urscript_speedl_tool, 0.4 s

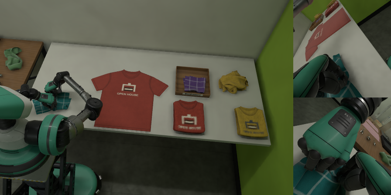R -603 1445 1004, -2 100 0, -99 -2 -10, 0, tips 16 39 124, 21 48 125, 4 47 126, -13 47 122, -27 49 109. L -591 1447 909, 2 100 1, -99 2 -10, 0, tips 14 -39 123, 21 -45 124, 4 -48 125, -12 -47 122, -27 -49 109. Base. Camera 2262, 2 82 57, 100 -2 0

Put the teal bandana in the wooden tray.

speedl(in_tool([0.001, 0.000, -0.037, 0.00, 0.00, 0.00]), a=5) # right
rq_move(255) # right
set_thumb([0.000, 0.000, 0.000]) # right
set_index([0.000, 0.000, 0.000]) # right
set_middle([0.000, 0.000, 0.000]) # right
set_ring([0.000, 0.000, 0.000]) # right
set_little([0.000, 0.000, 0.000]) # right
speedl(in_tool([0.000, -0.002, -0.034, 0.00, 0.00, 0.00]), a=5) # left
rq_move(255) # left
set_thumb([0.000, 0.000, 0.000]) # left
set_index([0.000, 0.000, 0.000]) # left
set_middle([0.000, 0.000, 0.000]) # left
set_ring([0.000, 0.000, 0.000]) # left
set_little([0.000, 0.000, 0.000]) # left
set_base([0.000, 0.000, 0.000])
